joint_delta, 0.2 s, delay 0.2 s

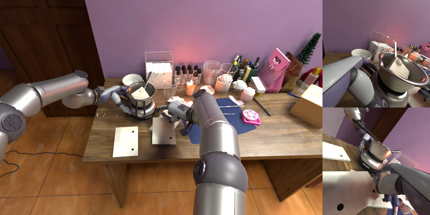R joints -4 75 38 38 39 -78, 744 -51 9, 18 25 -95, 58 75 31, 0, tips 36 86 104, 29 125 133, 6 28 84, -11 25 77. L joints 5 70 44 48 31 -22, 770 135 47, 10 -77 -64, -99 -14 0, 92, tips 17 3 137, 28 -107 138, 6 -106 138, -16 -102 134. Camera 215 -134 634, 68 16 -71, 25 -97 2

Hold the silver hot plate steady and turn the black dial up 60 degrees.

R500507495496499502500t500500500i500499500m500500499r500500500 L499504497493501508485t499491501i500504501m500502500r500501500
